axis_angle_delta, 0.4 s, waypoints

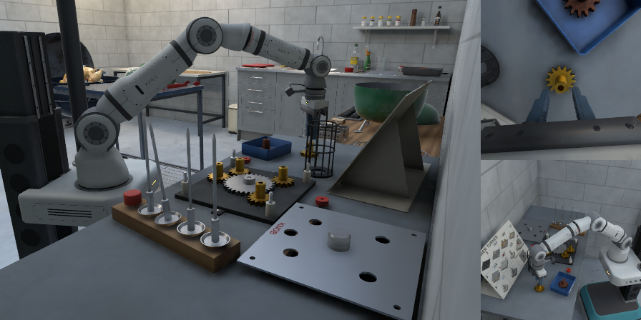R 688 239 64, 0 0 -100, -32 95 0, 36. Base. Camera 565 -950 356, -9 94 -31, 99 10 1

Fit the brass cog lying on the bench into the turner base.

position: -0.2 0.0 -4.3; rotation: 0.69 -0.68 0.24 0.1
